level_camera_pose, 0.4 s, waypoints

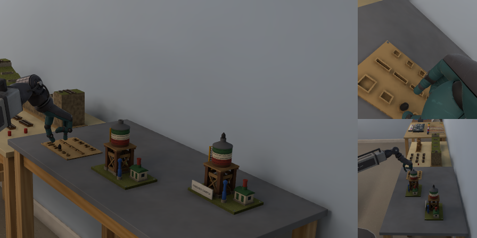R -385 626 1818, 0 100 1, 78 0 63, 14, tips 15 24 122, 15 71 123, 6 36 87, -9 31 78, -18 32 71. Base. Camera 678, 1 28 96, 100 -5 0
R404656705500600501578500563014t500500500i500500500m500500500r500500500l500500500 B500500500

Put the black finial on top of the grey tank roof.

R404658705500600501578500563013t500501500i500498500r499500499l501500500
